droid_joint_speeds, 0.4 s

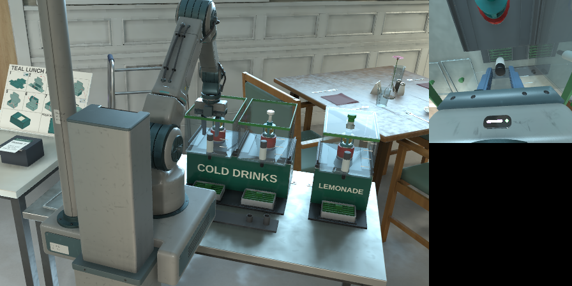R joints 2 40 7 97 -7 43 6, 599 28 959, 0 -1 -100, 4 -100 1, 36. Torso joints 597. Base. Camera -857 -427 1620, 87 26 -42, 30 -95 3

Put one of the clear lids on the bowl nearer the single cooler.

[-0.08, -0.29, 0.04, -0.11, 0.05, 0.40, 0.07, 0.67, 0.000, 0.000, 0.000, 0.000]
